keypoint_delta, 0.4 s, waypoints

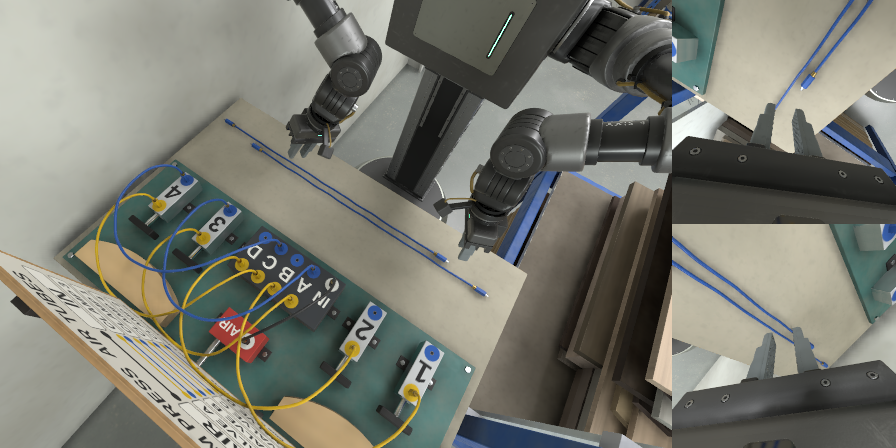R -49 673 506, -40 92 0, -85 -37 -38, 24. L 324 652 251, 5 97 -24, 27 22 94, 24. Base. Camera 768, 6 91 42, 100 -7 0

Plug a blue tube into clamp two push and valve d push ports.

R429527520491483565506503535 L536547447574480488554491494 B500500500
